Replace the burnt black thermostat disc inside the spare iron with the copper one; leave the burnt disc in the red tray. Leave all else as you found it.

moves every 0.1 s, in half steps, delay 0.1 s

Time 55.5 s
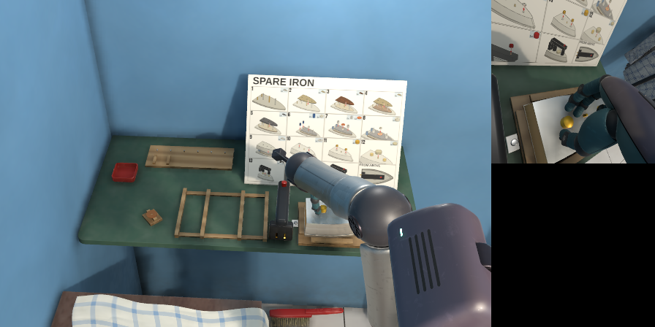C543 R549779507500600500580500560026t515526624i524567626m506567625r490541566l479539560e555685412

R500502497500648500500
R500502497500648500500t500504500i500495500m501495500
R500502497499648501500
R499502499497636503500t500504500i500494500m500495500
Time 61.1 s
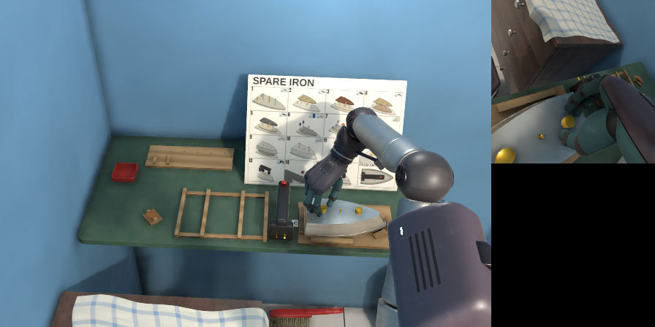C543 R548779506501600500408501460026t515526624i524567626m506568625r490540566l478539559e582693441

R503498500501648501500
R501498499501648501500
R503498497501644501500
R503496497501634501500
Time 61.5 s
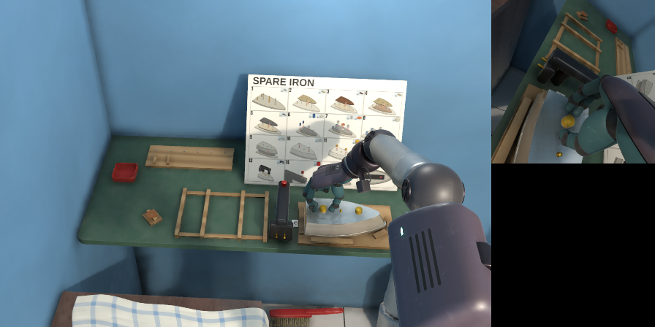C543 R548779507501600499405501531026t515526624i524567626m506568625r490540566l478539559e580686427

R503498497501624501500
R501498499503604500500
R500498500503586500500
R497496500503572500500e478496462
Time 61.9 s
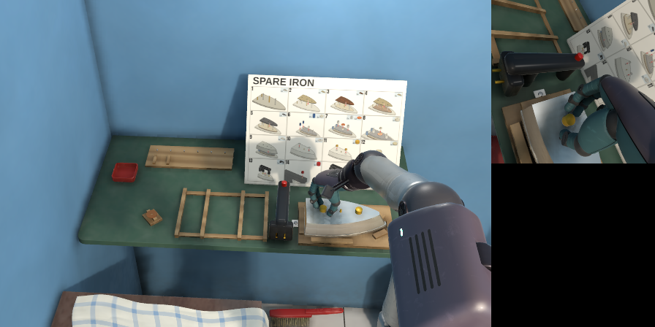C543 R549779506500600498445501583026t515526624i524567626m506568625r490540566l478539559e575682412

R497496500503566500500
R497496500501562501500
R499498499501562501500e479500484
R500498500501564501500
